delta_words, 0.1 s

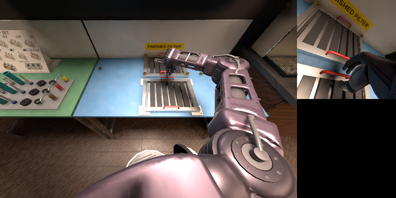R 139 486 533, -2 99 -13, 43 13 89, 26, tips 13 20 104, 20 59 106, 5 58 105, -8 34 55, -18 33 50. Base. Head -20 56. Camera 573, 0 83 56, 100 0 0

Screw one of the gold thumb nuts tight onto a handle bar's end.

R up 2 near 1 tipaway 0 close 1t500500500i500500500m500499499l501500499 B500500500 E501500
